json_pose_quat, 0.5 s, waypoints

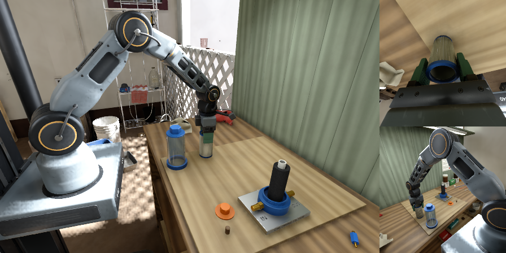R 521 171 102, 0 1 -100, -11 -99 -1, 57. Base. Camera 293 -525 497, 20 88 -43, 97 -22 -1
{"arm": {"position": [0.521, 0.171, 0.102], "rotation": [0.004, -0.998, 0.056, 0.000], "gripper": 0.057}, "base": [0.000, 0.000, 0.000]}

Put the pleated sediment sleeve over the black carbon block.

{"arm": {"position": [0.524, 0.161, 0.124], "rotation": [0.004, -0.998, 0.056, -0.001], "gripper": 0.047}}
